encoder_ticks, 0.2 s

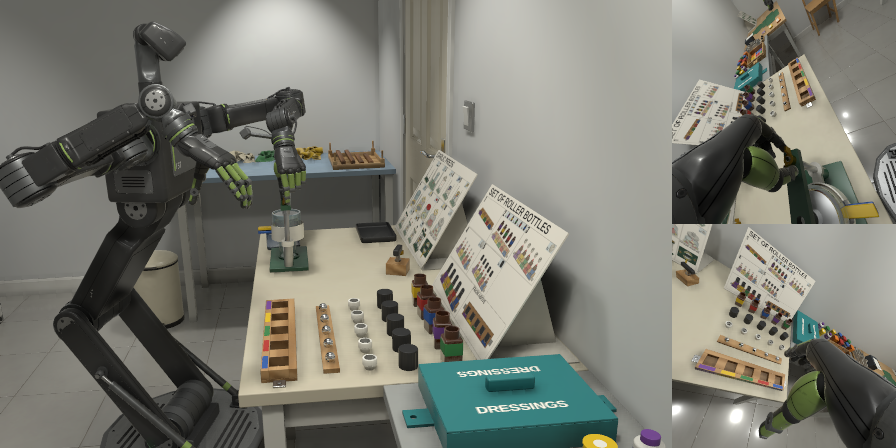R joints 121 99 -92 121 -93 83 -157, 365 -426 313, -1 0 -100, 100 0 -1, 96, tips 15 -12 123, 21 106 124, 4 106 125, -13 107 122, -28 104 102. L joints 99 38 -96 124 79 -52 30, 377 9 213, -2 0 -100, -47 88 1, 12, tips 16 -29 125, 15 -69 126, 6 -43 74, -10 -40 66, -22 -39 60. Torso joints 433. Base. Camera 826 -1552 597, -19 94 -28, 98 19 -3
3422,3170,998,3430,986,2988,264,96,15,-12,123,21,106,124,4,106,125,-13,107,122,-28,104,102,3177,2480,951,3457,2948,1457,2389,12,16,-29,125,15,-69,126,6,-43,74,-10,-40,66,-22,-39,60,433,0,0,2048

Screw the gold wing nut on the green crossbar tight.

3421,3170,998,3430,985,2987,264,96,15,-12,123,21,106,124,4,106,125,-13,107,122,-28,104,102,3139,2482,983,3373,3162,1472,1999,9,15,-31,124,16,-65,125,6,-43,74,-10,-40,66,-22,-39,60,433,0,0,2048
